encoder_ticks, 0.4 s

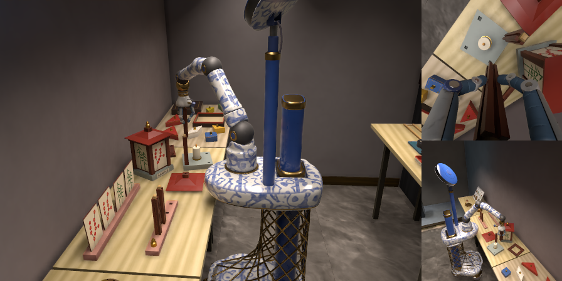R joints 45 31 -7 83 4 67 -68, 398 -387 257, 0 1 -100, 96 28 0, 23, tips 0 -18 145, 18 10 146, -17 10 146. Torso joints 578. Base. Camera 6 1474 920, 12 -91 -39, -99 -12 -3
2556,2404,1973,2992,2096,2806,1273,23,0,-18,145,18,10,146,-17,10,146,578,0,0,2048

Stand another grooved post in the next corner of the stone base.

2559,2508,1973,2972,2109,2718,1298,8,0,-12,143,6,6,141,-5,5,141,578,0,0,2048
